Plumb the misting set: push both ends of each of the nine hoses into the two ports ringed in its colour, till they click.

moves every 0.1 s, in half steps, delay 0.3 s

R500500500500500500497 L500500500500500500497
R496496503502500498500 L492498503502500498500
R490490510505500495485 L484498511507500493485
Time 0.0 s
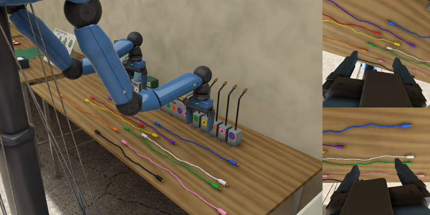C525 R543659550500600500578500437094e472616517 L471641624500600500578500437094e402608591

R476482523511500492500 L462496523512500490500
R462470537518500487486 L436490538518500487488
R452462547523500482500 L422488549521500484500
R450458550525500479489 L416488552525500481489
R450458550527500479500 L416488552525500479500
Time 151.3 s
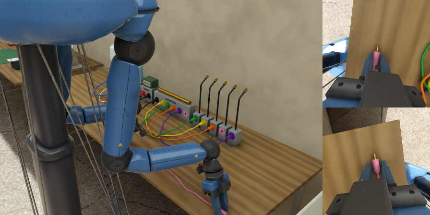C525 R557700467522594473424500435021e466640464 L458700583478594526576500565014e395639544

hold
hold
R503484506500494500500 L505482503502508500500
R508464511500488498500 L511464506502516500500
R513442514498480498500 L520442509502524502500
R514426520495474497500 L525426514503530504500
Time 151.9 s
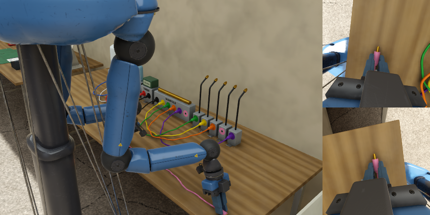C525 R557697468523594474426500433014e466640463 L459697584479594528579500561013e395639544

R515418528497472496500 L529418515505534503500
R514420534497472496500 L533420516505536503500
R511428551497470496500 L540426517504534501500
R505436570498468498500 L546436520504532501500
R497448586500468498500 L553448521504530501500
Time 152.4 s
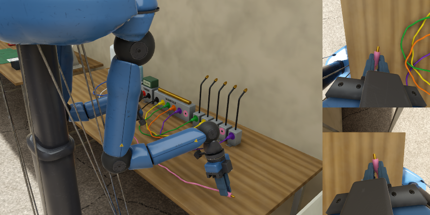C525 R561677475532592478445500417014e468640463 L467677587487592536594500534013e398640546

R493460597500470498500 L557458520502528502500
R490466599500470498500 L557464520502526500500
R488468600500470498500 L555466521502526500500
R488466602500470498500 L554466519502526500500
R490466601500470500500 L554466519502526500500
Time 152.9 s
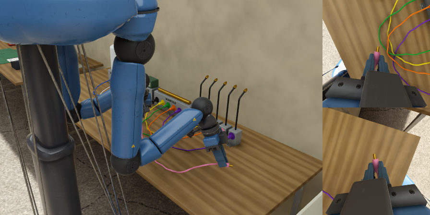C525 R559665497539591487469499405014e476641462 L480665593496591541599500510013e411641549

R490470603502470500500 L555468521502526500500
R493474605502470500500 L557472524502526498500
R499484606500468500500 L559482532502530498500
R505494605500466502500 L558494540500532500500
R511508606502466502500 L556506549498532500500
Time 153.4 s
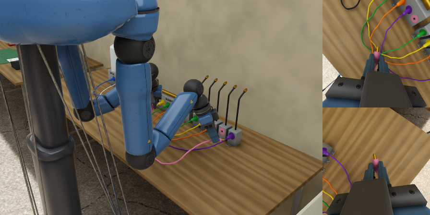C525 R556656529543590499501499400014e487641472 L497656599508590542598500482013e424641553

R519520602501466504500 L555518557496532501500
R524528599501466504500 L554528561496534501500
R528534597501466506500 L552534564496534501500
R527540595499466506500 L550540564496534501500
R527544591499466504500 L548544564494532503500
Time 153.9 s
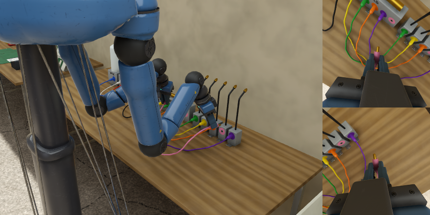C525 R560659555539591511529499404014e497638487 L511659613518592536589500455013e435638560

R523554583499468504500 L543554559496530503500
R522566575499472504500 L540566552496528503500
R517578562501476504500 L532578541498524502500
R513584548500480502500 L524582532498520500500
R509570529 L516568521498512500500
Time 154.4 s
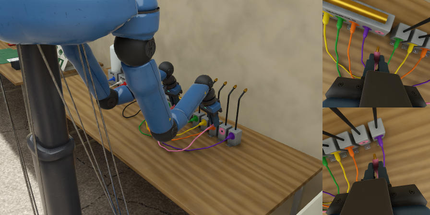C525 R567673579529594519557499418014e506632502 L524674630524594525572500430013e444634571

R507548515500496500500 L510548512
R505526503 L503526504
hold
hold
hold
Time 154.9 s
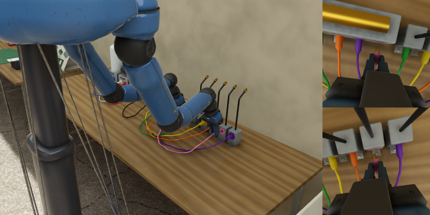C525 R569689587526594522565499424014e510628508 L528689636526594522565500424013e448631575

R511500504 L507500507
R520498511 L517500513
R523498514502500502500 L521500516
R523500516502500500500 L521500516
R524496520502500498500 L526496520502502498500
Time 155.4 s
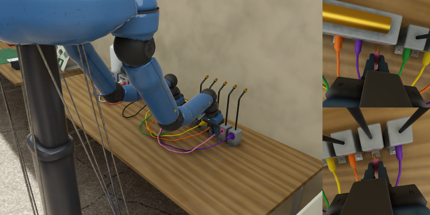C525 R571689588526594522565499424014e511627509 L530689637526594522565500424013e450629577

R531496525503500495500 L533494524505502495500
R536494530507500495500 L538494530507500493500
R543494535507500493500 L545494534506500491500
R538494532507500493500 L540494531
hold
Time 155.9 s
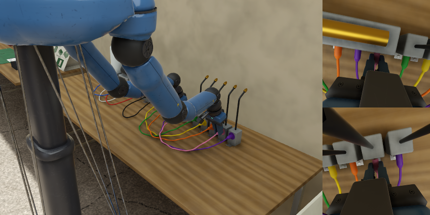C525 R574689591525594522565500424014e516622514 L533690640525594522565501424014e455625581

R536494532
hold
R536494530 L538494528
R529496523 L528496521506502491500
R519496515507500493500 L519498513505502493500
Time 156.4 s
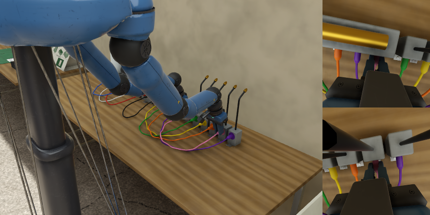C525 R574689591525595521565500424014e517620515 L533689640525595521565500424014e457624582

R507498507503500495500 L509498502503502495500
R500498498504500497500 L499500496502502498500
R500498498 L499500496
hold
hold
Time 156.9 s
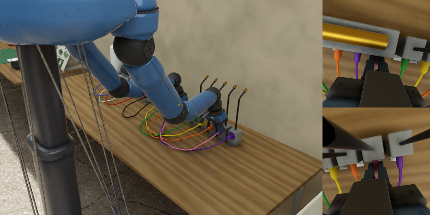C525 R574689591525594522565500424014e514624512 L533689640525594522565500424013e454627580

R500498498500500500514 L501500496500500500514
hold
hold
hold
L497500494
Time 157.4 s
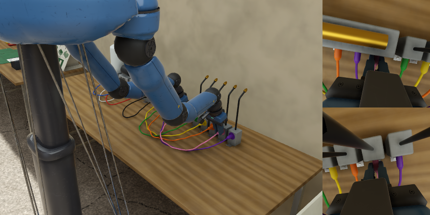C525 R574689591526594523565500424017e514624512 L533689640526594523565501424013e454627579

R500500500
hold
hold
hold
hold
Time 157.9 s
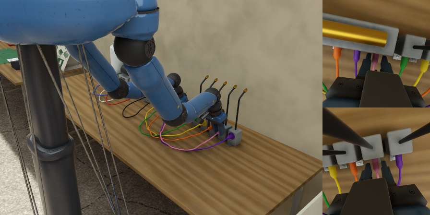C525 R574689590526594523565500424028e514624512 L533689639526594522565500424027e453627579

hold
R495482495 L495482495
R488462488 L488462490
R473444476502500498500 L474444478502502498500
R457436465 L459436465503502495500
R443442454503502495500 L442440452503500495500
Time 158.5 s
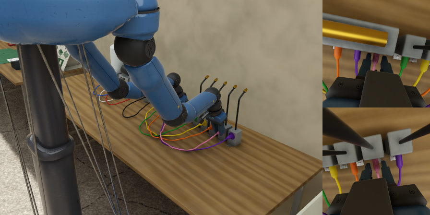C525 R573687590526594523565500424028e512626510 L532687639526594522565500424027e452628578

R433452447505500493500 L433450445505498495500
R431458444505500493500 L431458444507500493500
R433460443505500493500 L433462443505500493500
R433464443505500493500 L433462443505500493500
R437466446505500493500 L437462446505500493500
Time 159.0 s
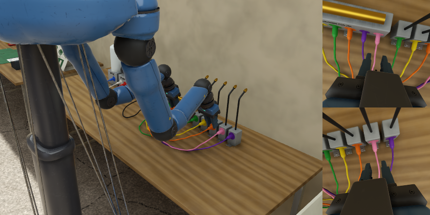C525 R560672578530592526565500424028e500636495 L518672627530592526564500424027e435638565

R450472458505500495500 L450470458505500495500
R466480472 L466482472
R485490486 L483492487
L496498499500500500500
R500502502500500500500
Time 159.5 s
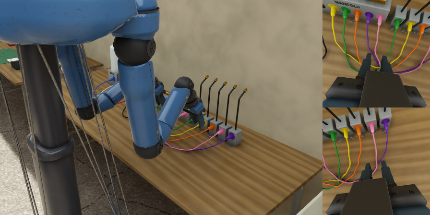C525 R544662564535588531565501424028e489640480 L502662613536588530564500423027e420641554

hold
hold
hold
hold
hold
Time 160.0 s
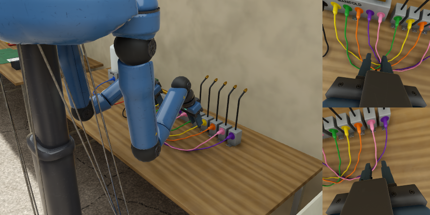C525 R543662563535588531565500424028e489641479 L501662613536588530564500423027e419641554

hold
hold
hold
hold
hold
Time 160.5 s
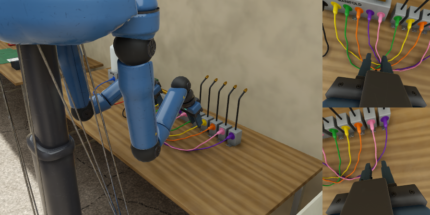C525 R543662563535588531565501424028e489641479 L501662613536588530564500423027e419641554

hold
hold
hold
hold
hold
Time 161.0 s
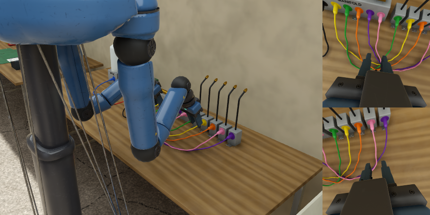C525 R543662563535588531565501424028e489641479 L501662613536588530564500423027e419641554

done
